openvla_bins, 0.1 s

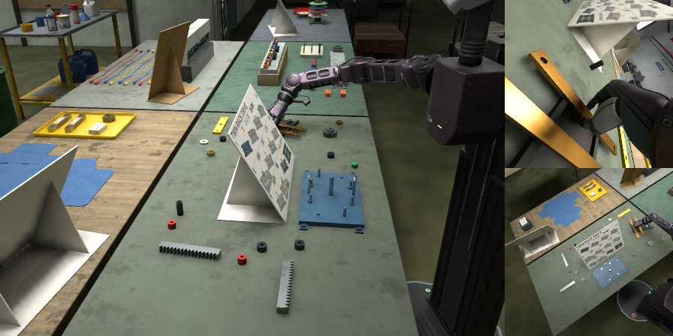R 81 -150 1842, -28 82 49, -46 34 -82, 5, tips 13 26 104, 13 51 105, 6 37 58, -8 34 51, -18 33 46. Base. Camera 739, -2 -89 -46

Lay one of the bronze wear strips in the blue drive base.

128 127 128 128 128 128 0 128 128 128 128 128 128 128 128 128 128 128 128 128 128 128 128 128 128
